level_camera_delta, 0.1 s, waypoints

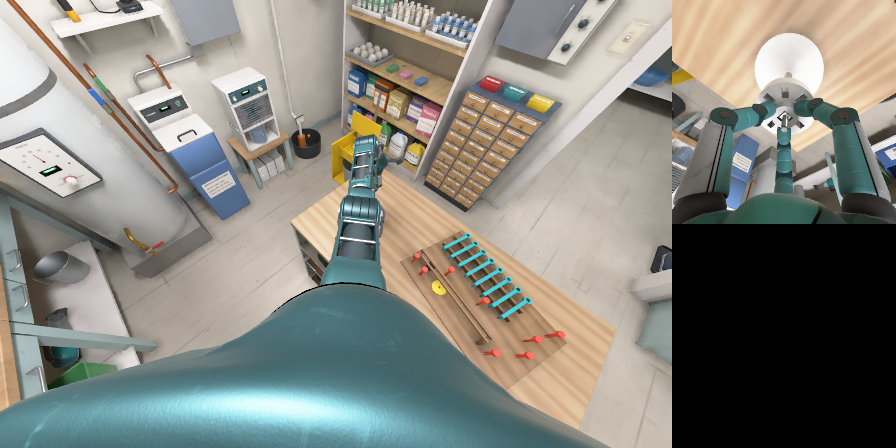R 135 665 607, 3 100 5, -55 6 -84, 26, tips 0 -20 152, 19 11 151, -19 11 152. Base. Head 8 58. Camera 1693, 0 85 53, 100 0 0

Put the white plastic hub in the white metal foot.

R500502500500500500490t500499500i499500500m501500500 B500500500
